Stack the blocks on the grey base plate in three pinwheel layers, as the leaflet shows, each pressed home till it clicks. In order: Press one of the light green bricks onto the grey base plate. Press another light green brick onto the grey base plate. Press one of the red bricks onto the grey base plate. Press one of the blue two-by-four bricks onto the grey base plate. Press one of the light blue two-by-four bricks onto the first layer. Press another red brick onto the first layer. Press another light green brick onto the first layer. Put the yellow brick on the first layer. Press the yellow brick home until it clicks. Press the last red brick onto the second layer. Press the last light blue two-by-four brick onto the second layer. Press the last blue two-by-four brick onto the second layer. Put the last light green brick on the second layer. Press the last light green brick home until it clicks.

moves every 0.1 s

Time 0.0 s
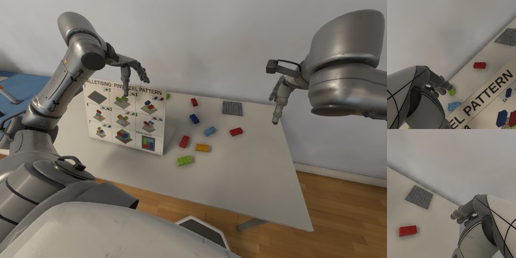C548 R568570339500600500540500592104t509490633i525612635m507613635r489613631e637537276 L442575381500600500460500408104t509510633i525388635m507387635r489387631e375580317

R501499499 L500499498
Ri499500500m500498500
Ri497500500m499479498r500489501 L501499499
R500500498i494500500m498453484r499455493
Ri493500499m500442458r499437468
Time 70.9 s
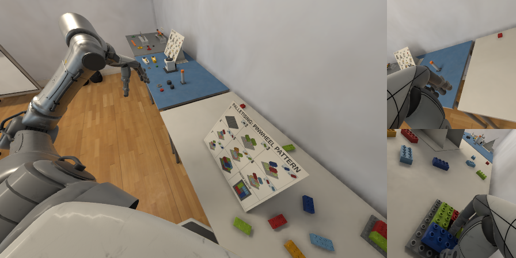C548 R692660250501600499448501585013t515531634i517571635m507548568r489547560e653556193 L442576381500600500460500408104t509510633i525388635m507387635r489387631e375580318

R495514497t506539483e500506503
R496513497t504539483e500508502
Rt505539483i507464484
Rt505539483
Rt505539483
Rt504537485i506466485
R497507498t502519495i503483495
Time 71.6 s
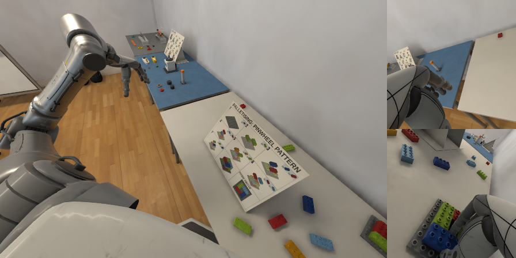C548 R692661250501600500448501585013t515530634i516571635m507548568r489547560e653556193 L442576381500600500460500408104t509510633i525388635m507387635r489387631e376580317

R499501499t500499500i499500500
R500499499i499500500
R500499499i500501500
Rt500500499
Rt500499500i500501500
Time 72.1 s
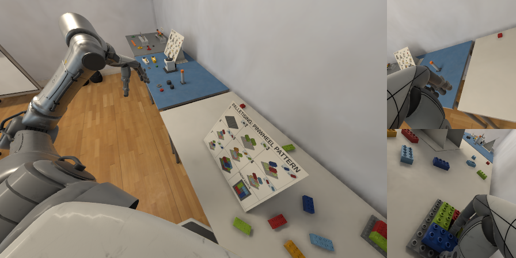C548 R691660250500600499448501585017t515528634i516574635m507548568r489547560e652555193 L441575381500600500460500408104t509510633i525388635m507387635r489387631e375580317

Rt499495500i500504500m500500501r500499501
R499498499t498490500i500510500m500499506r500498505
R499492500i500510500m500498508r500497507
R498484501t499495500i500506500m500499508r500497507
R493477507501498499500i500501500m499500506r500499506
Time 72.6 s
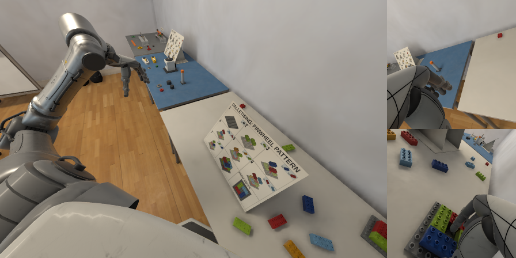C548 R691657250500600499447501585031t513518634i516584635m507546577r489543568e652553192 L441575381500600500460500408104t509510633i525388635m507387635r489387631e375580317

R487472516501495499500
R479477529501493500500m500500503
R473487539501491500500r500500501
R470496544500490500500
R469498545500490500500e505508520
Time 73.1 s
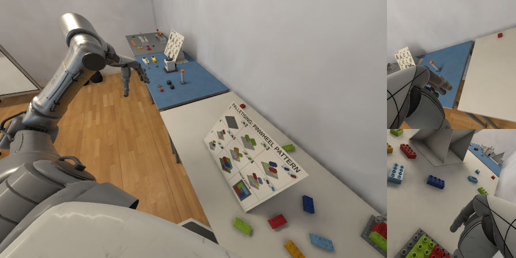C548 R679649268501600500436501577031t513518634i516583635m507547580r489544571e653549194 L442576381500600500460500408104t509510633i525388635m507387635r489387631e375580317

R468499545500490501500
R468499545501490500500
R468499545501490500500
R468499545500490500500
R468499545500490500500e503514533
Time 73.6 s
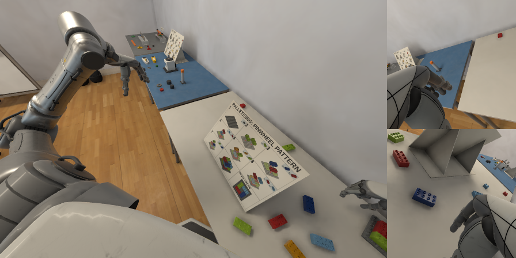C548 R663649291500600500423500564031t513518634i516583635m507547580r489544571e655555206 L441575381500600500460500408104t509510633i525388635m507387635r489387631e375580318

R468499546500490500500
R469499545501490500500
R469499545501490500500
R469499545500490500500
R468499545500490500500
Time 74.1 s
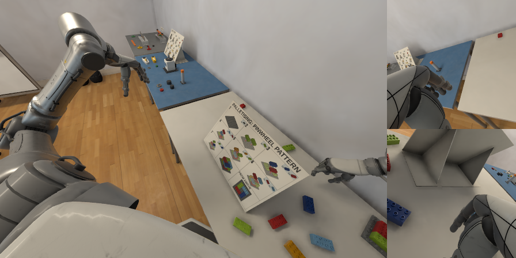C548 R647649315500600500413500549031t513518634i516583635m507547580r489544571e654563225 L441575381500600500460500408104t509510633i525388635m507387635r489387631e375580317

R468499545500490500500e491513545
R469499544501490500500e489512548
R469499545501490500500e486511549
R468500544500491500500
R469498545500491499500
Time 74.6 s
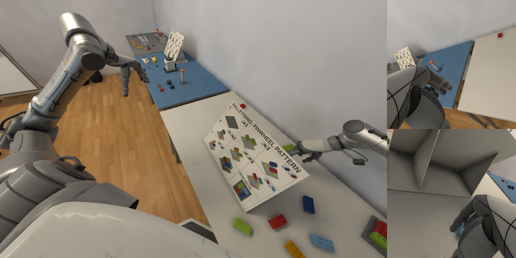C548 R631649338500600500406500533031t513518634i516583635m507547580r489544571e649570249 L441575381500600500460500408104t509510633i525388635m507387635r489387631e375580317

R469498545501490499500
R469500544501490500500
R470503542500490500500
R476507534500492499500e466508546
R485510522501495499500e474505533
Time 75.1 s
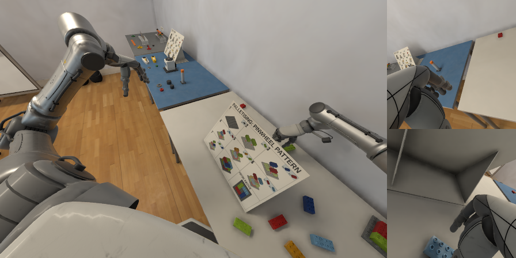C548 R617651358500600499401500517031t513518634i516583635m507547580r489544571e634575274 L441576381500600500460500408104t509510633i525388635m507387635r489387631e375580316

R494509509501498499500
R498504501
hold
hold
hold
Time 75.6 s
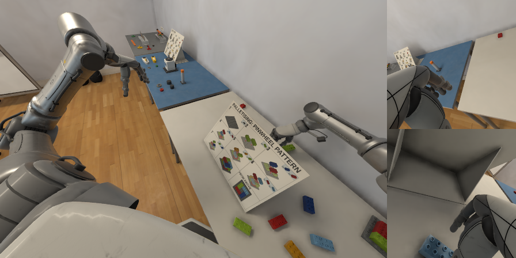C548 R616653360501600500401501516031t513518634i516583635m507547580r489544571e630576278 L441575381500600500460500408104t509510633i525388635m507387635r489387631e375580317

hold
hold
R501499498
hold
hold
R501500499
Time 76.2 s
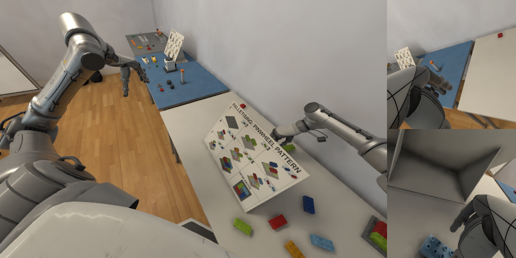C548 R616653360501600500401501516031t513518634i516583635m507547580r489544571e631576278 L441575381500600500460500408104t509510633i525388635m507387635r489387631e375580316

R502504498500501501500t500503500i500497500
R503509498500503501500t500505500i500495500m500500499
R503514498500503500500t501517497i502484497m500500497r500500498
R502516498500502500500t500501500i500499500m500501500r500500501
R500514498r500500501
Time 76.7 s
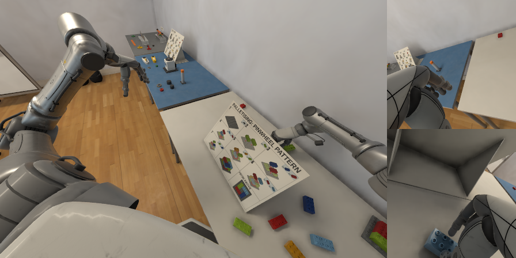C548 R617660360499600500402500520018t515527633i517575634m507547579r489544571e629579278 L441575381500600500460500408104t509510633i525388635m507387635r489387631e375580316

R500509499t499493501
R501504499
hold
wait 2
Rt501503500i500498500
Rt501507500i500494500
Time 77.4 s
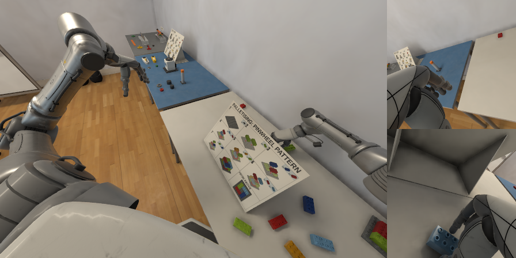C548 R617661360500600500402500520025t514523634i516579635m507548580r489544572e628581279 L441575381500600500460500408104t509510633i525388635m507387635r489387631e375580316

Rt502510500i500491500
Rt501510500i500489500
Rt501506501
Rt501511497i502487497m500499499r500500498
Rt502526490i504474490m500500496r500500497
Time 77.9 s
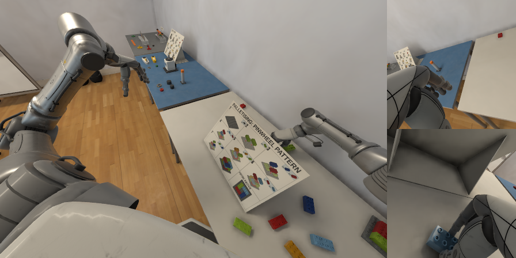C548 R617661360500600500402500520015t515529635i516573636m507547580r489544571e628581279 L441575381500600500460500408104t509510633i525388635m507387635r489387631e375580317

R500500499500501500500t504537483i507464483r500500497
R500495498t504537484m500500496r500500497
R501486496501502500500t504539483i507463483m500500497r500500497
R506476491501505500500t504539483m500500497r500500497
R513469483500512500500t504539483m500500497r500500497e529481471
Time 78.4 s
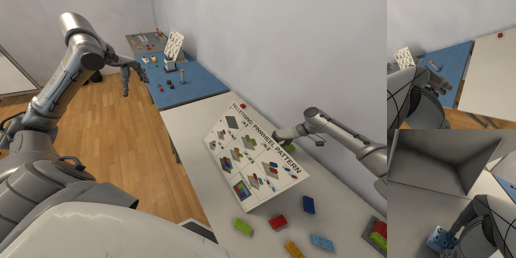C548 R618657359500600500403500523013t515530634i517571635m507548574r489544566e632578274 L441576380500600500460500408104t509510633i525388635m507387635r489387631e375580316

R518471476500517500500t504539483m500500497r500501497e533479462
R521479472500519500500t504539483m500500497r500501497e531481457
R522489470500520501500t504539483m500500497r500501497
R522496470500521501500t504539483m500500497
R522499470500521501500t504539483m500501498r500501498
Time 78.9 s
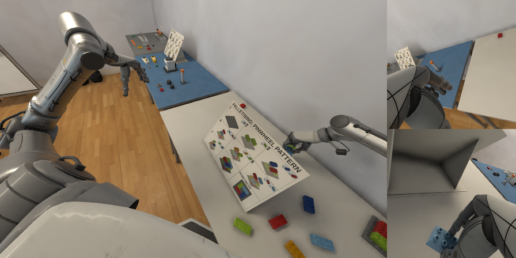C548 R628647346501600500416501554013t515530634i517571635m507548569r489545562e647569253 L441575381500600500460500408104t509510633i525388635m507387635r489387631e375580317

R522500469500520501500t504539483m500501498
R522499469501520501500t504539483r500502499
R522499469501520500500t504539483
R522499469500520500500t504539483e508484465
R522500470500520500500t504539483e506483467
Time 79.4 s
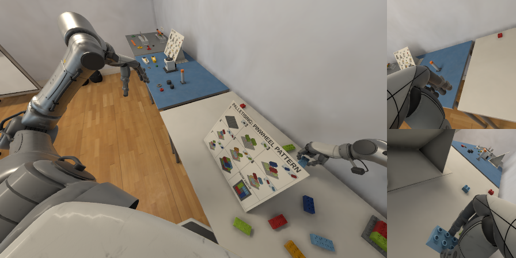C548 R639648331500600500440500580013t515530634i517571635m507549567r489547560e654562232 L441575381500600500460500408104t509510633i525388635m507387635r489387631e375580317

R523499470500521500500t504539483e505482470
R522501470500521500500t504539483
R522499470500520500500t504539483
R522499470501520500500t504539483
R522500469500520500500t504539483
